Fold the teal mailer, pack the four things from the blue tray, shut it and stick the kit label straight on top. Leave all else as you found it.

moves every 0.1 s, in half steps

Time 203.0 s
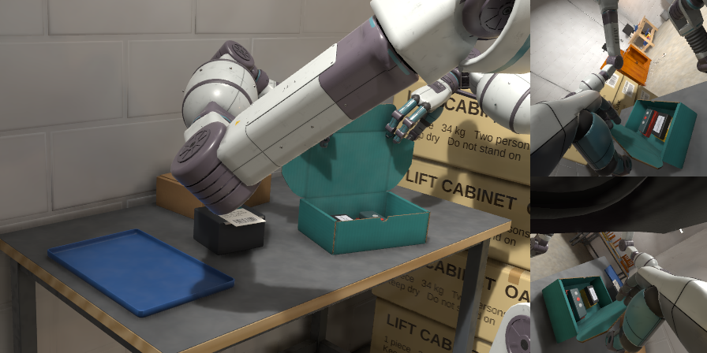C516 R589587667453588503443472423066t521515653i530601654m506602654e689572602 L527586639528588538404527507067t521486653i530399654m506398654e484573518

R495504486486530491500 L513504493485470495500e493506469
R503504486482530501500 L508504488489470485500
R505504487478530509500 L506504486491470478500t501499500
R506508489477528511500 L506508489494470476500
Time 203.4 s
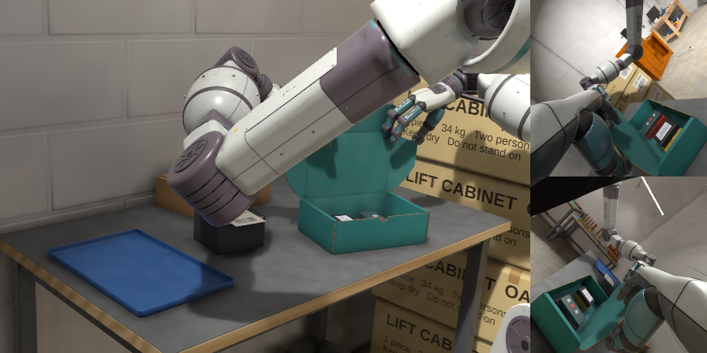C516 R590588664453588502428463441067t520514653i530601654m506602654e693577596 L529587637529589536408537485068t519486653i530399654m506398654e484575511

R503510489477528511500 L507508490492472474500
R502508487476528512500t502500500m499499500e520530460 L507508490492472474500t503499500
R498508483474528510500t503500500e518532458 L513508491492472474500t504499500m500501500
R494508479474526510500m499498500 L522508491491474473500m500502500
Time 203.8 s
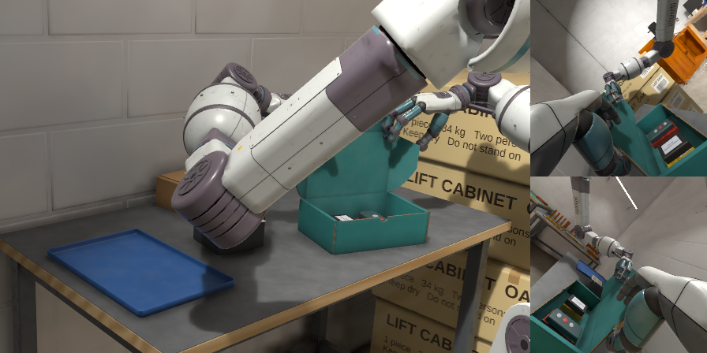C516 R589589660447585496422450463068t519513653i530601654m506602654e696583589 L531588635537585538421550466067t519486653i530399654m506398654e486580502

R479508465480514508500t504501500 L541508494492484480500t505499500
R456504450491496503500m499499500 L566502501497502491500
R446500451500486500500 L572500507501514501500t504498500
R453502467506484500500t502504500 L555502512504516504500
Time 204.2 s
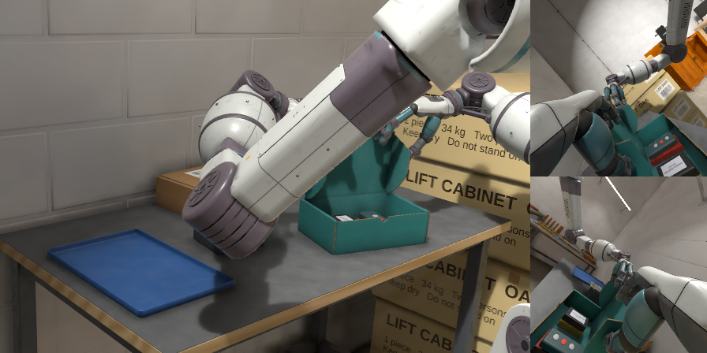C516 R582589652446584491424447464070t523511653i530601654m505601654e694588584 L543589635542584535422553466069t523488653i530399654m506399654e491584502

R472502485506488500500t501505500m500501500 L531502510504512502500t502496500m500499500
R488500492t500505500 L515500505503506500500t501495500
Rm501501500
R499500499500500503500t499505500 Lt500494500
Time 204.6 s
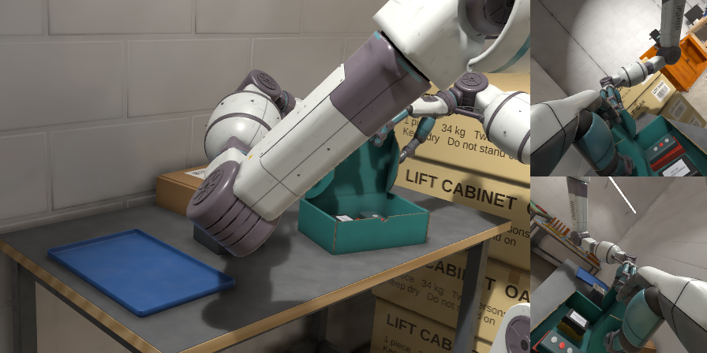C516 R579589650446584491425448460069t523513653i530601654m506602654e692587586 L546589636542584535421553470068t524487653i530399654m506398654e492585505

Lt499494500
Rt499505500
Lt498495500
hold
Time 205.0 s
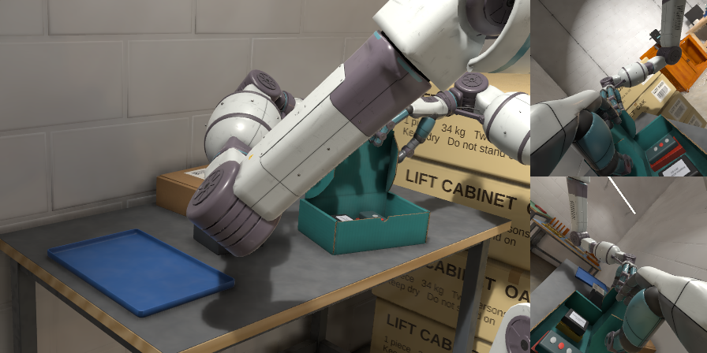C516 R579589650446583491425447460067t521514653i530601654m506602654e691588585 L546589636542584535421553470066t522485653i530399654m506398654e492585505

Rt500504500
hold
Lt499497500
Rt501504500
hold
R518492511496504504500 L479494492500494494500
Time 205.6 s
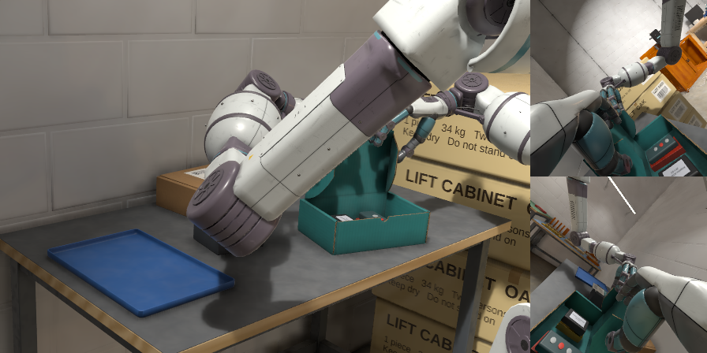C516 R579589650445583491425447460066t521515653i530601654m506602654e691588585 L546589636543583535421553470066t521485653i530399654m506398654e492585505

R553480533487512509500 L440480480501486483500t499498500
R578468548480520516500 L412470470500478473500
R576464549477522519500t501501500 L412464473500476470500
R562468546477522519500t500498500 L424466480498476469500t500502500
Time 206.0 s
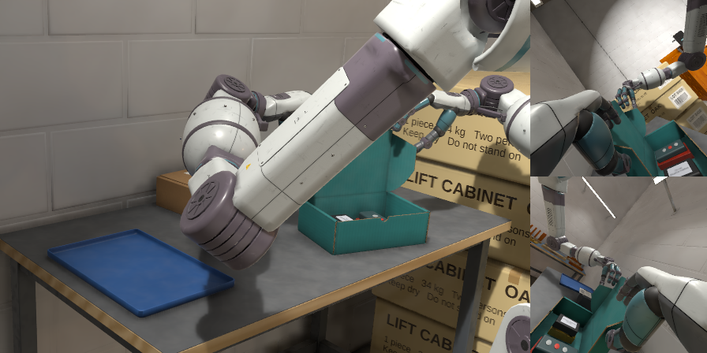C516 R593582659435575487428434478064t522518653i530601654m506602654e697588583 L530582631551575542437566459064t521483653i530399654m506398654e491586494

R549468547475522518500t500497500 L434468491497476470500t501502500
R534474542473524515500 L446474501494476470500e505508470
R517478536471526510500 L461478511490476471500
R502484528473526506500t500498500i500501500 L475484518487474474500t500502500i500499500
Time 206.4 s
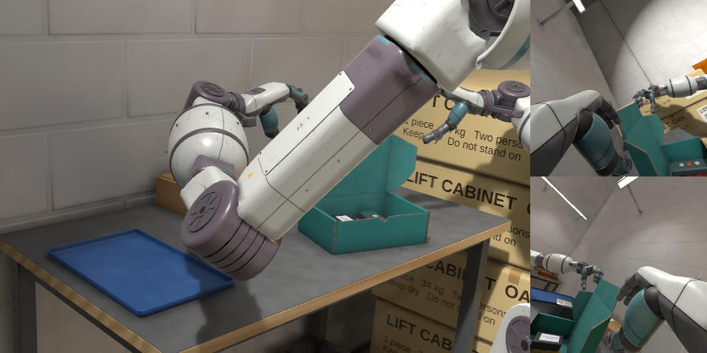C516 R599577667426566486433426504066t522515653i530601654m506602654e699590580 L520576632559566547460574446066t521485653i530399654m506398654e492587488

R493486525473526503500 L485488522485474478500
R487496521473528498500t500497500i500502500m500502500 L492496524482472481500t500502500i500498500m500498500
R481504518475528493500t500498500 L498504527479472484500t500502500
R481506512482522495500 L502506520483478488500
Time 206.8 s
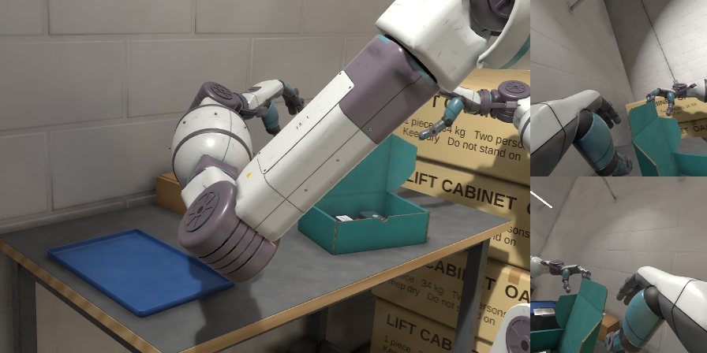C516 R596576672425565487435431530070t521513653i530603654m506604654e699591578 L519575637558565549481569431070t521487653i530397654m506396654e491587485

R490504507490512498500 L502504511492488494500
hold
hold
hold
hold
